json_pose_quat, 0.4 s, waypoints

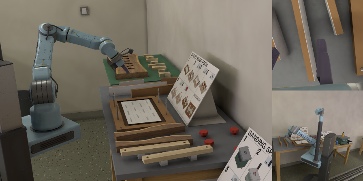R 607 14 157, 48 -30 -82, -53 -85 0, 64. Base. Camera -710 -1527 693, 63 71 -31, 73 -68 -5
{"arm": {"position": [0.607, 0.014, 0.157], "rotation": [0.082, 0.917, -0.266, 0.287], "gripper": 0.064}, "base": [0.000, 0.000, 0.000]}

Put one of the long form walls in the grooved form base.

{"arm": {"position": [0.679, 0.013, 0.079], "rotation": [0.086, 0.917, -0.261, 0.288], "gripper": 0.030}}
